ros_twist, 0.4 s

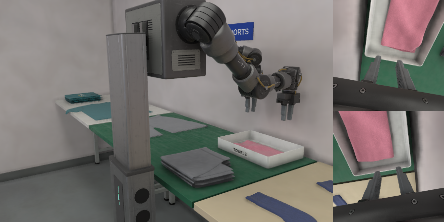R 643 -108 202, -6 0 -100, 100 4 -6, 33. L 632 127 201, -6 0 -100, -100 -4 6, 33. Base. Camera -528 -1123 566, 45 87 -21, 88 -47 -3

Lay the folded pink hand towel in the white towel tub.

right_twist: {linear: {x: 0.002, y: 0.001, z: 0.001}, angular: {x: 0.00, y: 0.01, z: 0.01}}
right_gripper: {position: 0.028}
left_twist: {linear: {x: 0.003, y: -0.003, z: 0.003}, angular: {x: 0.00, y: 0.01, z: 0.00}}
left_gripper: {position: 0.028}
cmd_vel: {linear: {x: 0.000, y: 0.000}, angular: {z: 0.000}}
